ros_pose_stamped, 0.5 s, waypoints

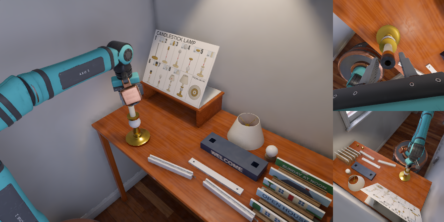R 620 50 236, 0 0 -100, 80 -60 0, 47. Base. Camera 99 -639 816, 58 53 -61, 63 -78 -8
pose: {position: {x: 0.6199, y: 0.0502, z: 0.2359}, orientation: {x: -0.895, y: -0.447, z: -0.001, w: 0.001}}
gripper: {position: 0.0473}
base: {forward: 0.0000, left: 0.0000, turn_left: 0.000}

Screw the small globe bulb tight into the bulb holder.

pose: {position: {x: 0.6251, y: -0.0117, z: 0.2744}, orientation: {x: -0.776, y: -0.630, z: 0.000, w: 0.001}}
gripper: {position: 0.0593}
base: {forward: 0.0000, left: 0.0001, turn_left: 0.000}
